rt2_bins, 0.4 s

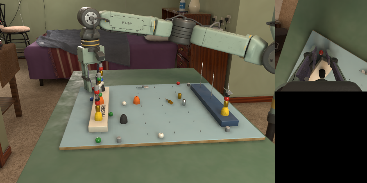R 870 -115 31, 0 0 -100, -86 -51 0, 28. Base. Camera 774 783 355, -7 -93 -37, -100 8 0

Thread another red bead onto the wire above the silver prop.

0 128 128 127 129 129 128 237 128 128 128
